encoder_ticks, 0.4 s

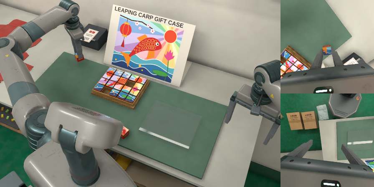R joints 104 35 -84 102 -75 101 -118, 579 -160 1051, -1 0 -100, -12 99 0, 128. L joints 81 81 -78 77 88 -92 -18, 506 716 889, 0 0 -100, 24 97 0, 35. Torso joints 630. Base. Camera -91 -339 1921, 46 47 -75, 71 -70 -1
3235,2444,1089,3207,1191,3197,706,128,2972,2970,1157,2928,3046,998,1844,35,630,0,0,2048

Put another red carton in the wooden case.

3235,2444,1089,3206,1190,3197,705,128,2958,2992,1185,3132,3063,977,1415,30,630,0,0,2048
